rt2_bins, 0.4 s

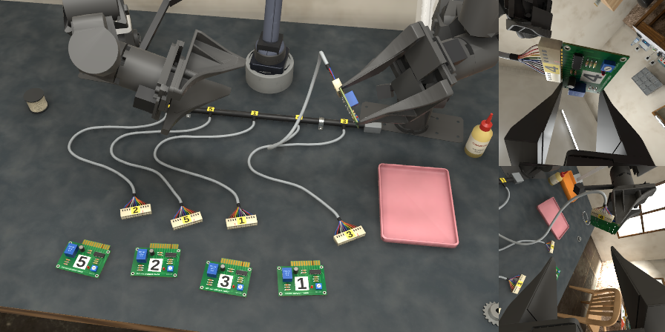R 288 1 262, -8 94 -34, 17 35 92, 75. L 315 183 276, 68 -73 8, 67 58 -45, 50. Camera 842 171 789, -60 -15 -79, -24 97 -1

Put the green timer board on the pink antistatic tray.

0 125 111 124 98 82 139 0 119 179 131 175 148 128 102
